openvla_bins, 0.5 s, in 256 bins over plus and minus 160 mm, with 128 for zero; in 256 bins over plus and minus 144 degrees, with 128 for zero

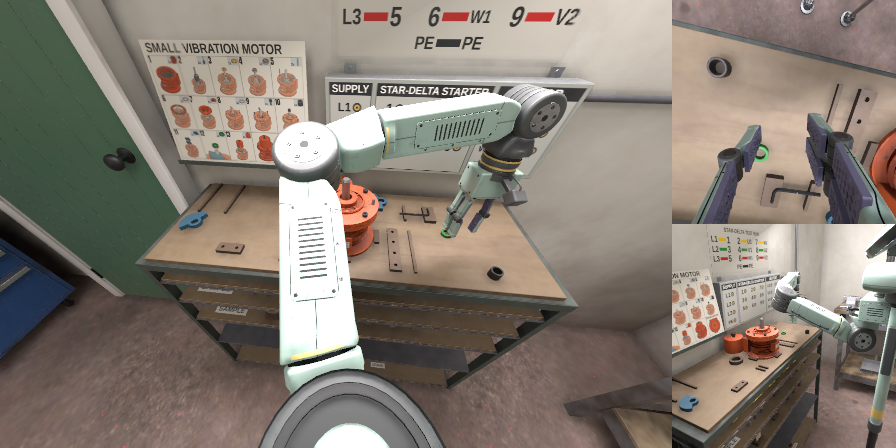R 297 3 524, -5 75 66, -99 3 -11, 46. Base. Head 9 43. Camera 495, 0 -73 -68

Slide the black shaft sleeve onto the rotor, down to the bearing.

194 179 121 130 130 128 98 128 128 128 128 128
